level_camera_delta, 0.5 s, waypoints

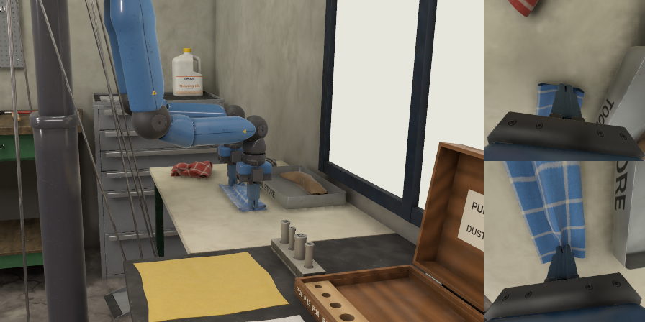R 38 471 1481, -1 100 -1, 97 1 26, 2. L -24 470 1716, 0 100 0, 97 0 25, 2. Base. Camera 1289, 0 23 97, 100 -1 0

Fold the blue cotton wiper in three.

R499502500500500502498 L500501500500500500498
